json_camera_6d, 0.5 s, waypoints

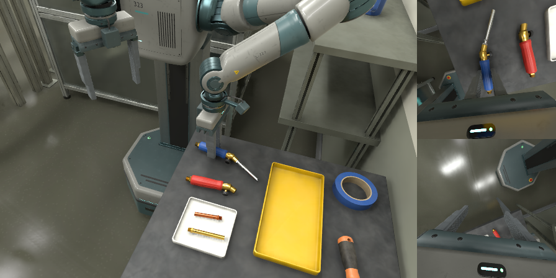R -234 -134 747, -6 71 70, 78 -41 47, 108. L 17 34 908, 1 73 68, -41 63 -66, 26. Camera 680, 5 -71 -70
{"right": {"position": [-0.234, -0.134, 0.747], "rotation": [-0.623, -0.576, 0.530, 0.781, -0.409, 0.473], "gripper": 0.108}, "left": {"position": [0.017, 0.034, 0.908], "rotation": [0.910, 0.276, -0.308, -0.414, 0.626, -0.661], "gripper": 0.026}}

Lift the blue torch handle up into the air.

{"right": {"position": [-0.226, -0.133, 0.735], "rotation": [-0.396, -0.641, 0.657, 0.918, -0.291, 0.270], "gripper": 0.024}, "left": {"position": [0.018, 0.004, 0.878], "rotation": [0.994, 0.108, -0.030, -0.096, 0.682, -0.725], "gripper": 0.016}}
